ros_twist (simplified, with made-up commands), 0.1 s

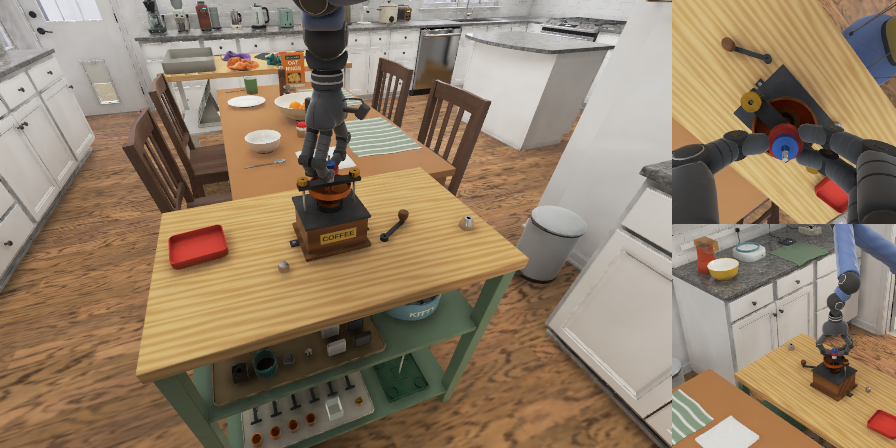R 763 -18 191, 0 -1 -100, -87 50 0, 30, tips 0 -28 158, 15 25 160, -15 25 160. Base. Head -3 38. Camera 142 -7 526, 79 -3 -62, -4 -100 0

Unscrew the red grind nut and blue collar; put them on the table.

twist: {linear: {x: 0.003, y: -0.004, z: 0.000}, angular: {x: -0.07, y: 0.00, z: 1.91}}
gripper: {position: 0.015}
thumb: {thumb_x: 0.000, thumb_y: 0.000, thumb_z: 0.000}
index: {index_x: 0.000, index_y: 0.000, index_z: 0.000}
middle: {middle_x: 0.000, middle_y: 0.000, middle_z: 0.000}
cmd_vel: {linear: {x: 0.000, y: 0.000}, angular: {z: 0.00}}
head: {pan: 0.00, tilt: 0.00}
